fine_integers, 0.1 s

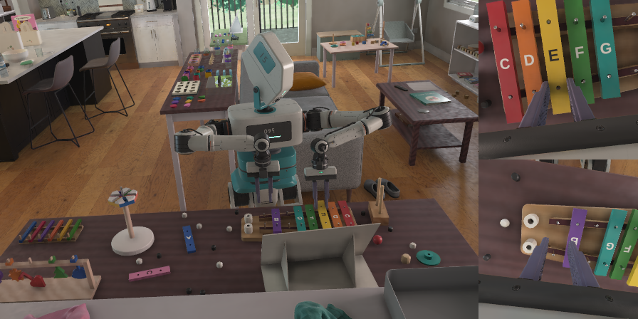R 385 -76 888, 0 0 -100, 16 99 0, 36. L 379 170 814, 26 -3 -96, -16 -99 -1, 33. Base. Camera 1867 -320 1830, -89 9 -45, 14 99 -7
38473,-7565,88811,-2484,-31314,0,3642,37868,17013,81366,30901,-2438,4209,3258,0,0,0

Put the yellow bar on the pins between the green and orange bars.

38476,-7553,88808,-2482,-31316,1,3642,37859,17020,80218,30887,-2432,4241,2286,-2,3,0
